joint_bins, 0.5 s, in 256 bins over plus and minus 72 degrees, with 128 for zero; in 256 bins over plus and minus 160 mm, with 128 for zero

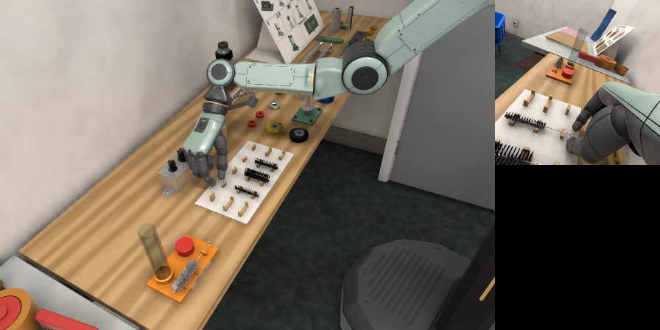R joints -32 36 55 42 -82 -59, 520 461 27, -24 6 -97, -5 100 7, 4, tips 20 39 148, 21 73 150, 8 52 89, -13 48 79. Torso joints 707. Base. Camera -47 881 684, 54 -51 -67, -73 -68 -7

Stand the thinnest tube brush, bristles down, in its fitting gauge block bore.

128 128 128 128 128 128 0 128 131 127 129 126 128 128 128 128 128 128 128 128 128 128 128
